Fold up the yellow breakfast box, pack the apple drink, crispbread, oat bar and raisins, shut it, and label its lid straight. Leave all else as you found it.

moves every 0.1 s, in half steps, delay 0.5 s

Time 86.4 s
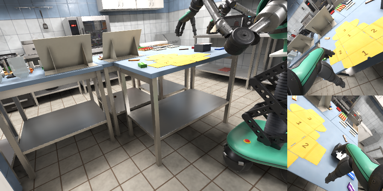C524 R646523590501600499442501582096t515488623i521606624m504606625r487607622l472604602e738502593 L568517504500600500559500419096t515512623i521394624m504394625r487393622l472396602e608527430

hold
R500492500e504486501 L500492500
R500478498e508458500 L502478498e502484500
R502460498e515430495 L502460498e504466499
R503446497502500502500e516416491 L503448497502500500500e505450497
R503438497e514414491 L502440498e501440496
R500444498e508424490 L500446500e501444496
R500452502e506432489 L500450502e500448498
R500462502e506442491 L498458502e505454497
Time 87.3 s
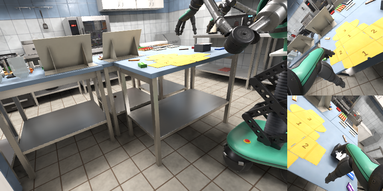C524 R645519590501600500442501582096t515488623i521606624m504606625r487607622l472604602e739495593 L568513504500600500559500419096t515512623i521394624m504394625r487393622l472396602e607523430

R500460500e506442491 L500460502e505454497
R500458500e504440491 L500458500e505452497
R500462500498500500500e504440491 L502462500e505456497
R500476500e506450493 L500474500e509466498
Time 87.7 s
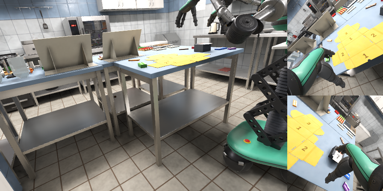C524 R646507590500600500442500582096t515488623i521606624m504606625r487607622l472604602e742479591 L568502504500600501559501419096t515512623i521394624m504394625r487393622l472396602e608512429

Re503472497 L500492502498500500500
R500500502e502490498 Le502494500
hold
hold
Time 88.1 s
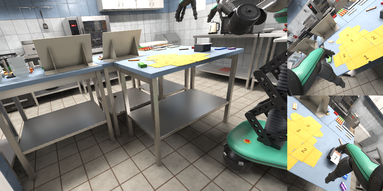C524 R646499590500600500442500582096t515488623i521606624m504606625r487607622l472604602e743467589 L568493504500600500559500419096t515512623i521394624m504394625r487393622l472396602e608502429

hold
hold
R500496500 B501503500
B503511499
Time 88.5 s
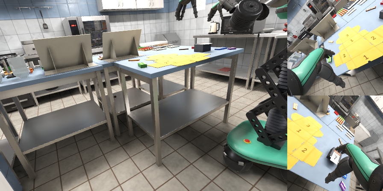C524 R646498590500600499442501582096t515488623i521606624m504606625r487607622l472604602e744464588 L568492504500600499559500419096t515512623i521394624m504394625r487393622l472396602e609500429

B507522498
B511533497
B515543497
B517552496
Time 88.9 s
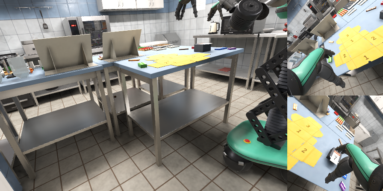C524 R646498590500600499442501582096t515488623i521606624m504606625r487607622l472604602e743464588 L568492504500600499559500419096t515512623i521394624m504394625r487393622l472396602e609500428

B519559495
B521564495
B523567495
B523569494
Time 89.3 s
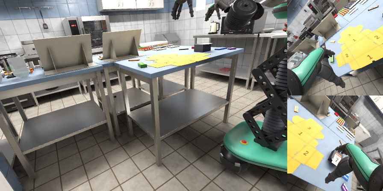C524 R635498587500600499443501582096t515488623i521606624m504606625r487607622l472604602e732464585 L557492502500600499559500419096t515512623i521394624m504394625r487393622l472396602e597500426

B523568494
B521566495
B520560495
B518554495
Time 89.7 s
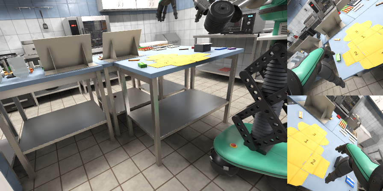C524 R611498580500600499444501583096t515488623i521606624m504606625r487607622l472604602e709464577 L531492496500600500558500418096t515512623i521394624m504394625r487393622l472396602e571500419

B515546496
R507500504500500500500 B512537498
B508525498
B505514499
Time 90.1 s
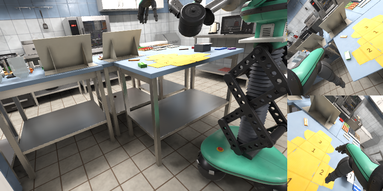C524 R585498573501600499445501584096t515488623i521606624m504606625r487607622l472604602e683464568 L504493491500600500556499417096t515512623i521394624m504394625r487393622l472396602e544500413

hold
hold
hold
hold
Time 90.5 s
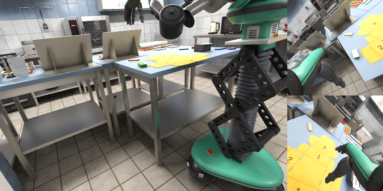C524 R570499570501600499446501584096t515488623i521606624m504606625r487607622l472604602e668464564 L488493487500600500556499417096t515512623i521394624m504394625r487393622l472396602e527500410

hold
hold
hold
R502498500
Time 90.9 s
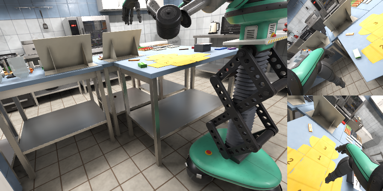C524 R571498570501600499446501584096t515488623i521606624m504606625r487607622l472604602e667464564 L489492488500600500555500417096t515512623i521394624m504394625r487393622l472396602e526500410

hold
hold
hold
Li499500500m500507500r500502500
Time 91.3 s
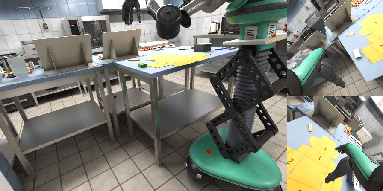C524 R569498569501600499446501584096t515488623i521606624m504606625r487607622l472604602e667464564 L488493487500600500555500417096t515512623i521394624m504394625r487393622l472396602e526500410

Li497500500m500533494r500520501l501508504
Li495500500m501555473r501551487l503537506
Li495500500m502550457r502561457l507561486
Lm502526462r502540448l506552460
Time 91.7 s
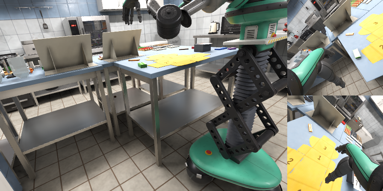C524 R570498570501600499446501584096t515488623i521606624m504606625r487607622l472604602e667464564 L488492487500600500555500417096t515512623i521394624m504394625r487393622l472396602e526500410

Lm501507479r502514464l504525456
Lm500502492r501501488l500503472
Lm500500495r500500498l500500492
Lm500500496r500499496l500499496
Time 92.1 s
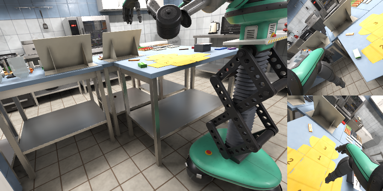C524 R570498570501600499446501584096t515488623i521606624m504606625r487607622l472604602e667464564 L488492487500600500555500417075t515512623i516395624m505449599r488447605l475437607e526500410

hold
Ri499500500m500496500 Lr500500498l500500498
Ri497500500m500476497r500484501l500495502 Lr500500499
Ri496500500m501450480r500456492l502471507
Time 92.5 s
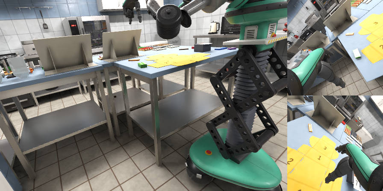C524 R570498570501600499446501584096t515488623i521606624m504606625r487607622l472604602e667464564 L488492487500600500555500417072t515512623i515395624m506457577r490460570l478461562e526500410

Ri495500500m502446456r502439465l506443491
Rm502467457r503454448l507443463
Rm501489475l504469455
Rl500493469
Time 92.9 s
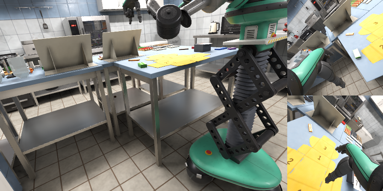C524 R570498570501600499446501584096t515488623i520606624m504598625r487602622l472603603e667464564 L488492487500600500555500417072t515512623i515395624m506456574r490460567l478461560e526500410

Rm500499495l500500490
Rr500501496l501500495
Rr500501496l501501497
Rr500500498l501500498
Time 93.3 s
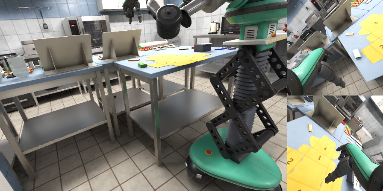C524 R570498570501600499446501584072t515488623i515605624m506544579r490540574l479538573e667464564 L488492487500600500555500417072t515512623i515395624m506456574r490460566l478461560e526500410

Rr500500499l500500499
hold
hold
R500502498498500502500
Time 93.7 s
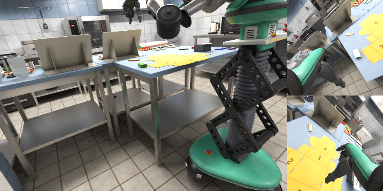C524 R570498570501600499446501584072t515488623i515605624m506544574r490540567l479539560e667464564 L488492487500600500555500417072t515512623i515395624m506456574r490460566l478461560e526500410

R499504494491502504500
R499506487486504507500e508502502
R498506481479508510500e510502502
R497508475473510512500e514502503
R497508469466512517500e520504504
R498506465459516520500e526502504
R496502460453520520500e526506504
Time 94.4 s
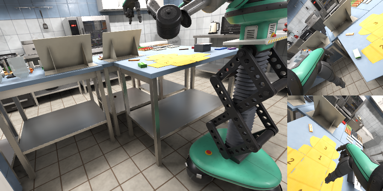C524 R570499569499600496447503585072t515488623i515605624m506543574r490540566l479539559e668464564 L488492487500600500555500417072t515512623i515395624m506456574r490460566l478461560e526500410

R498496454444522521500e526508504
R497492450438526521500e530512504
R497478450430532521500e534510503
R496470452423536522500e538508502
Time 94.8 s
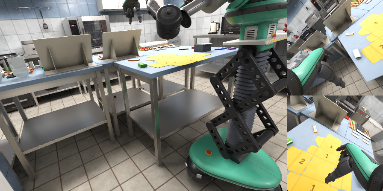C524 R568500563488597477452515587072t515488623i515605624m506543574r490540566l479539559e672465564 L488492487500600500555500417072t515512623i515395624m506456574r490460566l478461560e526500410

R499458457416540520500e543506501
R500450461408544517500e541512501
R502436472401548513500e543514499
R503428486394550509500e546514498
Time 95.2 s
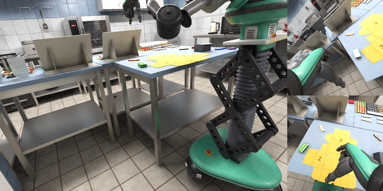C524 R567499552468578446463542583072t515488623i515605624m506543574r490540566l479539559e677466565 L488492487500600500555500417072t515512623i515395624m506456574r490460566l478461560e526500410

R506420501386552508500e552510495
R510420519380552504500e555510494
R515418536373552501500e555510492
R521422554367550497500e554512489
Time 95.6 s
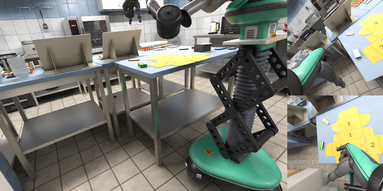C524 R565488543441533426476580555072t515488623i515605624m506543574r490540566l479539559e686468565 L488492487500600500555500417072t515512623i515395624m506456574r490460566l478461560e526500410

R526430569362550494500e552512487
R533444585356548493500e557510484
R541462595352544494500e557510482
R548478601347542495500
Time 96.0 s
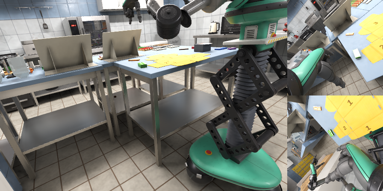C524 R565471545416478450481598489072t515488623i515605624m506543574r490540566l479539559e696470564 L488492487500600500555500417072t515512623i515395624m506456574r490460566l478461560e526500410

R555496602345540497500
R560512599345540499500
R566530592344538503500
R571546579345538505500
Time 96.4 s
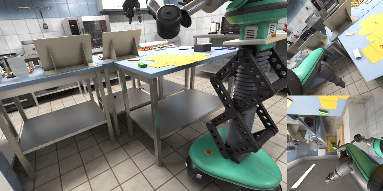C524 R570457562408465515468551421072t515488623i515605624m506543574r490540566l479539559e707471561 L488492487500600500555500417072t515512623i515395624m506456574r490460566l478461560e526500410

R573558567347538507500
R572570557355540507500
R563588549371542500500e534508477
R548614543406540481500e510520492
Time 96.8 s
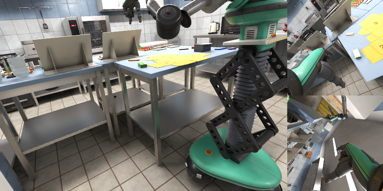C524 R582459583419510557444462427072t515488623i515605624m506543574r490540566l479539559e718472556 L488492488500600500555500417072t515512623i515395624m506456574r490460566l478461560e526500410

R523632534447524460500e481534510
R505630522483504447500e467542519
R498618510501488447500e461546520
R500608498506478452500e464546515
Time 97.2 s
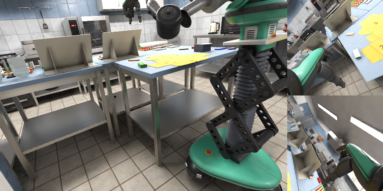C524 R597474596431561539438422511072t515488623i515605624m506543574r490540566l479539559e726472550 L488492487500600500555500417072t515512623i515395624m506456574r490460566l478461560e526500410

R503602488503472458500e463552510
R505596479500468461500e466552505
R506590473497466467500e469550501
R509582469496464472500e474548498
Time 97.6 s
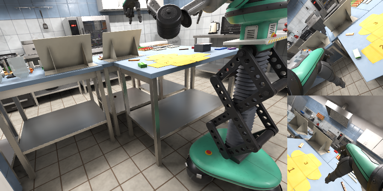C524 R602500601456587523424450542072t515488623i515605624m506543574r490540566l479539559e721480553 L488492487500600500555500417072t515512623i515395624m506456574r490460566l478461560e526500410

R510578465495462476500e477548495
R510570463494462482500e479546491
R509560461493464486500e480540489
R511554461492466490500e484538488
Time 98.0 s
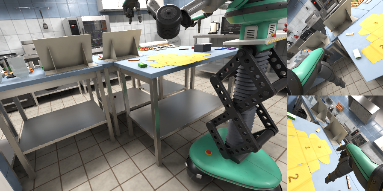C524 R604521598478596518407474524072t515488623i515605624m506543574r490540566l479539559e715490554 L488492487500600500555500417072t515512623i515395624m506456574r490460566l478461560e526500410

R510546463491468494500e486536489
R509540467491472496500e488532489
R508534471492476498500e490528488
R508528475494478501500e492522488
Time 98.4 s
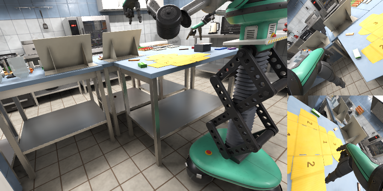C524 R606536591488599510401488500072t515488623i515605624m506543574r490540566l479539559e711499553 L488492488500600500555500417072t515512623i515395624m506456574r490460566l478461560e526500410

R507522479496482501500e494518490
R504516482496486501500e495514493
R503510488496492501500e497510495
R501506494498496502500
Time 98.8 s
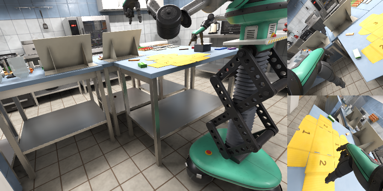C524 R608545583491600502402492479072t515488623i515605624m506543574r490540566l479539559e708505550 L488492487500600500555500417072t515512623i515395624m506456574r490460566l478461560e526500410

R500502498500498500500
hold
hold
hold
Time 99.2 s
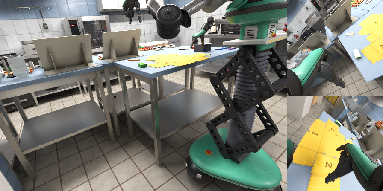C524 R609549579490599497406490468072t515488623i515605624m506543574r490540566l479539559e707508549 L488492487500600500555500417072t515512623i515395624m506456574r490460566l478461560e526500410

hold
hold
R491498514t500503501i500492502 L515524534502516500500t500497501i500508502
R481498531t500508502i500486502 L530548568502534500500t500492502i500514502
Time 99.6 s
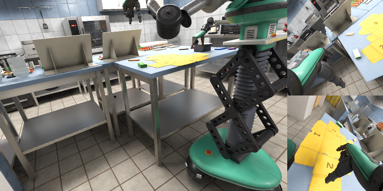C524 R609550578490599497406490467072t515488623i515605624m506543574r490540566l479539559e707508549 L488492487500600500555500417072t515512623i515395624m506456574r490460566l478461560e526500410

R473500541t500511501i500484497 L538564588504544499500t500489501i500516497
R473502541t500512500i500488493 L536564588504544499500t500488500i500512493
R475500540t500509498i500490486 L538564588506544499500t500491498i500510486
R475498540t500509493i501490486 L538562588506544499500t500491493i501510486
R475498540t500511485i500497492 L540562589506546499500t500488485i500503492
R475498540t501510485i501497496 L540564589506546501500t501490485i501503496
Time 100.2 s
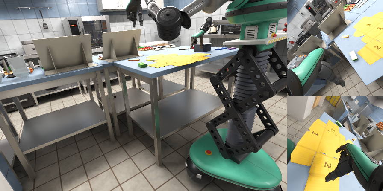C524 R606550583490599497406489467057t515495625i515591625m506543574r490540566l479539559e702509550 L493500498500600500540500408057t515505625i515409625m506456574r490460566l478461560e526502413

R475500540t500508493i500499499 L540564589506544501500t500493494
R475500540500502500500t500507502i502490496m500500498r500500498l500501499 L538564588506544499500t500493502i502510496m500500498r500500498l501499498
R475500538t500502497i500499499m501500500r499500500l500500501 L538562588504544499500t500498497i500501500m500500501r500501500l501500500
R475498540t500505497i501495499m500500499r500500499l501500500 L538562588506544499500t500496497i501504499m500500499r500500499l500500499
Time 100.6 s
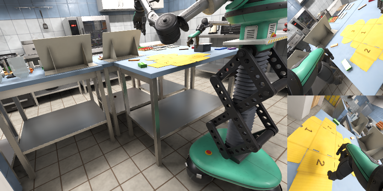C524 R601550591490599496406490467036t516510617i516578609m506543574r490540566l479539559e693508553 L500513515502600503511503401036t516490617i516422609m506456574r490460566l478461560e527507423

R475504538t500498496i499504502m500500501r500500501l500500501 L540562589506544501500t500502495i499496501m500500501r500500501l500500501
R477512538 L540562589506544501500t500502498
R485524531502502500500t500497499i499504501 L538562588506544501500
R491532525504504501500 L536564586506542499500
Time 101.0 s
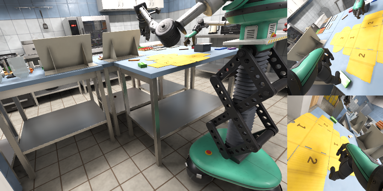C524 R596550599490599496406490468024t516519611i517572606m506543573r490540565l478539559e683506555 L508526532503600505480505402024t516481611i517428606m506456573r490460565l479461559e529511437

R499540516506504501500 L532570579506538501500
R502542511506504501500 L526580567505530503500
R507546506506504501500 L510594539507516506500
R507542504505504503500 L495598513508502508500
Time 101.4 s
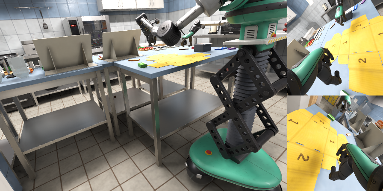C524 R591552606490599497406490468027t516517607i516576608m506543574r490540566l478539560e672503557 L515539550505600507452508413027t516482606i516424607m506456574r490460566l479461559e533511455

R506528501 L489570495
hold
hold
R500500500
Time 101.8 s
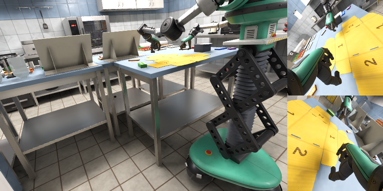C524 R591561609490599500405490470028t516517607i516576608m506543574r490540566l478539560e670504555 L521555563506599509434510425027t516483606i516424607m506456574r490460566l479461560e540507472

L500500500
hold
R496512499500502500500 L498514500502496500500
R490536498502506500500 L492540498503488503500
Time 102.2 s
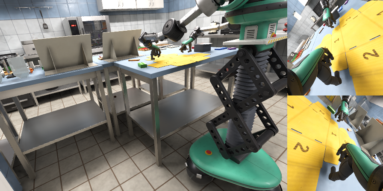C524 R592564609488599502405489471028t516517607i516576608m506543574r490540566l478539560e671506555 L519564563503599511435510425027t516483606i516424607m506456574r490460566l479461560e542509471

R491542496504506501500 L492548498503486505500
R494526499 L494530499
L498508500502496502500
R500510500
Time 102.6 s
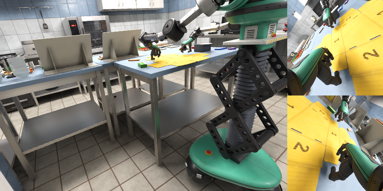C524 R592565610488599502405489472028t516517607i516576608m506543574r490540566l478539560e670506555 L519565563502599512436510424027t516483606i516424607m506456574r490460566l479461560e542509471

hold
hold
R493508494 L507506504
R486506491 L515506507
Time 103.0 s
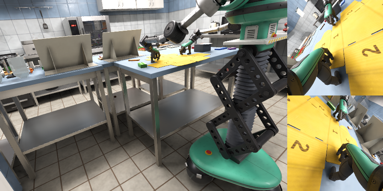C524 R591569609488599504404490474027t516518606i516576608m506543574r490540566l478539560e669507553 L518570562499599513440510420027t516482606i516424607m506456574r490460566l479461560e543512469

R480506487 L522504511498504498500t501502500
R480506487t501500500 L520504511499508496500
L515504507499508496500t501501500
R493506494t502500500 Lt501501500
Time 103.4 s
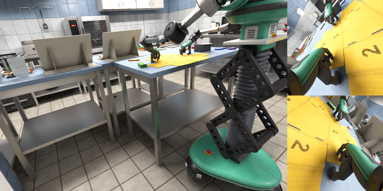C524 R590569609489599505404490474028t515517606i516576608m506543574r490540566l478539560e669507553 L518570563499599513441510420027t515482606i516424607m506456574r490460566l479461560e543512469

R495500495497500503500 L505500503503502497500
R495494495496500507500 L505492503506500493500t502499500
R495486495495500513500 L503484503510500492500
R495476495495500515500 L505476503512500490500t502497499
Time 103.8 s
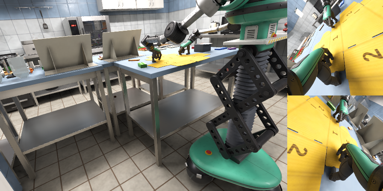C524 R587569607489599505404490474028t515517607i516576608m506543574r490540566l478539560e668508553 L521570564500599513438510422029t515484607i516424607m506456574r490460566l479461560e544511471

R493468492495496515500t502503499 L510470502511504488500
R492462490492492517500 L514464503511508486500t502496498
R487460487490488518500 L517458508514508485500
R486462489488490518500t502504498 L517462508516504485500
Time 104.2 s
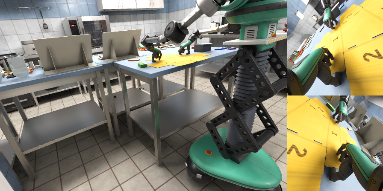C524 R587568607485599503404486474030t516515607i516576608m506543574r490540566l478539560e669509553 L521569564503599515438514423030t516485608i516424607m506456574r490460566l479461560e543512470

R503484503495496505500t502505498 L497486497505500495500t502496498
R525516518504506491500t502504498 L475520482492498507500t501496498
R530550523512514484500e525508499 L469550483487492513500t500499499
R517562514513518487500t499499501 L481560492491484514500t499502500
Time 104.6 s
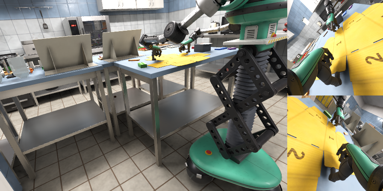C524 R586562606475597497408475471030t516515608i516576608m506543574r490540566l478539560e670508553 L522562565512597523437525427029t516484607i516424607m506456574r490460566l479461560e543512469

R505544505508514493500t498498501 L496546499t499503501
R500516502 L500518500499494504500t499502501
Rt499498501 L498504500
hold
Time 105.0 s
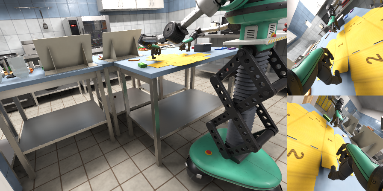C524 R589564608477597499406477473025t518520605i516576608m506543574r490540566l478539560e672508553 L519564563510597522438523425025t518480605i516424607m506456574r490460566l479461560e542512468

Rt500497501 Lt500502500
R497506497500498500500 L503504503500502500500t499503500
R487504487498494500500t499497500 L515502505498508498500
R478502479496492499500t499497500 L524500511498510498500
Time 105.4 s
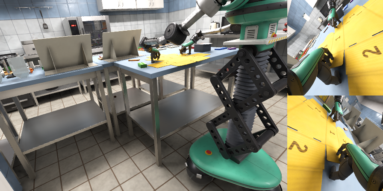C524 R590569609480598504404481478026t516519606i516576608m506543574r490540566l478539560e673510552 L518570562504598520441519421026t516481606i516424607m506456574r490460566l479461560e543514467

R470500477 L531498517t500502500
R472496479499496496500t501499500 L529494519496504501500
R474490480500494490500 L528490514489506504500
R476484480500490480500 L524484513481506510500
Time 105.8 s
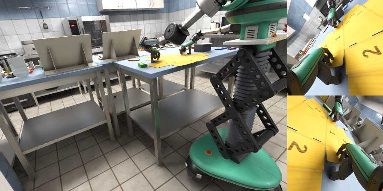C524 R589569608480598504404482477028t515517607i516576608m506543574r490540566l478539560e672510552 L519570563505598520440519422028t516483606i516424607m506456574r490460566l479461560e543514468

R477478483502488472500t501501499 L522480513478504516500t501500500
R481478484507492469500 L522478513475504519500t501499500
R479480485509496469500 L522480511473506519500
R479480485505500479500 L524478513479506512500
